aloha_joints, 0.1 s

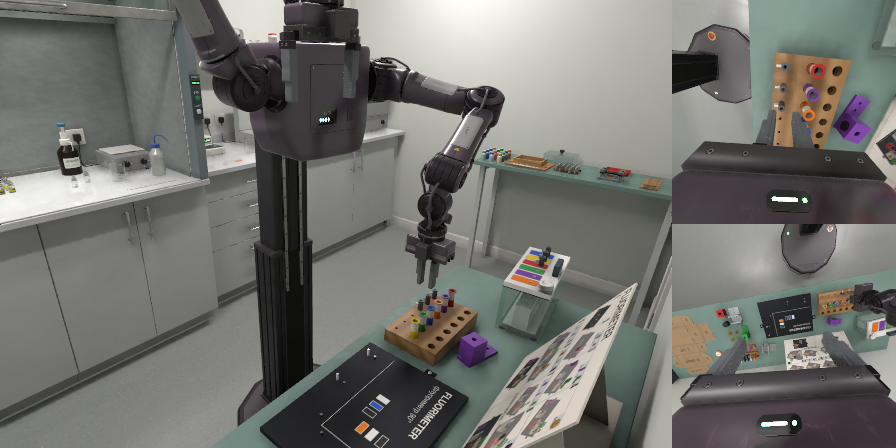R joints -5 147 32 108 -84 59 132, 392 -268 587, 0 0 -100, 0 100 0, 110. L joints 80 23 -112 97 -65 -12 79, 405 70 118, 0 0 -100, 100 10 0, 22. Torso joints 928. Base. Camera 904 -712 639, -68 63 -38, 68 74 2
[1.398, 0.402, -1.955, 1.701, -1.140, -0.218, 1.379, 0.20, -0.082, 2.559, 0.563, 1.892, -1.467, 1.034, 2.301, 1.00, 0.928, 0.000, 0.000, 0.000]

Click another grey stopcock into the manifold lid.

[1.381, 0.386, -1.958, 1.693, -1.131, -0.230, 1.387, 0.20, -0.082, 2.559, 0.564, 1.892, -1.467, 1.035, 2.302, 1.00, 0.927, 0.000, 0.000, 0.000]
